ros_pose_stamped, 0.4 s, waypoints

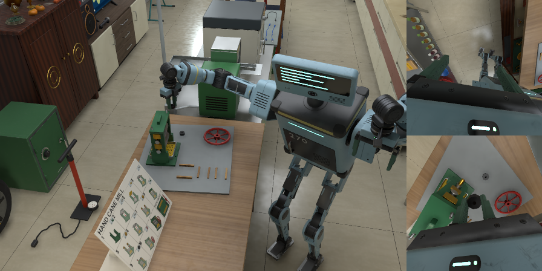R 277 -723 247, 0 0 -100, -100 3 0, 28. L 348 334 494, 0 0 -100, 0 -100 0, 110. Base. Camera 1457 558 1390, -58 -53 -62, -65 76 -3
right_pose: {position: {x: 0.2774, y: -0.7228, z: 0.2471}, orientation: {x: -0.697, y: 0.717, z: -0.002, w: 0.001}}
right_gripper: {position: 0.0285}
left_pose: {position: {x: 0.3479, y: 0.3335, z: 0.4936}, orientation: {x: 1.000, y: 0.000, z: 0.001, w: 0.000}}
left_gripper: {position: 0.1100}
base: {forward: 0.0000, left: 0.0000, turn_left: 0.000}

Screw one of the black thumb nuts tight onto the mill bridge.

right_pose: {position: {x: 0.3068, y: -0.7139, z: 0.2783}, orientation: {x: -0.747, y: 0.665, z: -0.001, w: 0.000}}
right_gripper: {position: 0.0186}
left_pose: {position: {x: 0.3475, y: 0.3335, z: 0.4937}, orientation: {x: 1.000, y: 0.000, z: 0.001, w: 0.000}}
base: {forward: 0.0001, left: 0.0000, turn_left: 0.000}
